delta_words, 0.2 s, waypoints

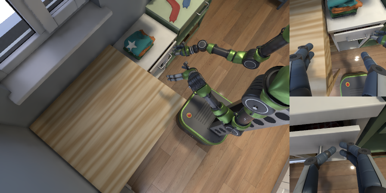R 284 1286 784, -61 63 48, 61 0 79, 7, tips 0 -13 145, 12 12 147, -12 11 147. L 237 1056 479, -53 74 41, 75 18 63, 122, tips 0 70 145, 12 -69 146, -12 -69 146. Base. Camera 1918, 3 96 28, 100 -3 0

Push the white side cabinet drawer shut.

R left 3 away 3 tipaway 1 tipleft 1 open 2t500500500i500503502m500500500 L right 0 open 1t500500500i500500500m500501500 B500500500
